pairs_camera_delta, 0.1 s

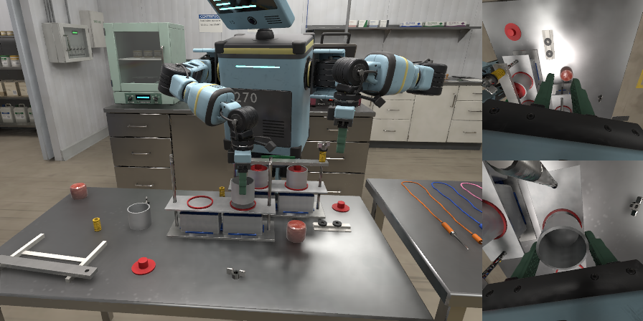R 5 77 984, 0 94 35, -1 35 -94, 72. L 285 -39 902, 0 94 35, -35 33 -88, 29. Base. Camera 587, 0 -94 -35

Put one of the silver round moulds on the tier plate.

R: position x=+0 y=+3 z=+1 grip=-13 | L: position x=+0 y=+0 z=+0 | base forward=+0 left=+0 turn_left=+0.0
